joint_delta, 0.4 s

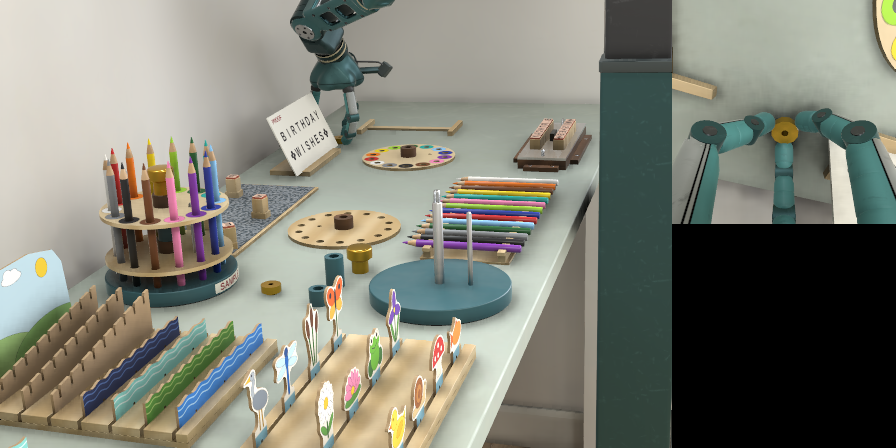R joints 34 35 36 -43 -62 -93, 444 -326 16, 0 0 -100, 23 97 0, 24, tips 0 -19 152, 18 11 152, -18 10 152. Torso joints 812. Base. Camera -179 1640 515, 30 -90 -31, -95 -29 -6

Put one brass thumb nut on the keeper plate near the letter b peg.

R500500501500500500481t500510497i488493494m513493495 B500500500
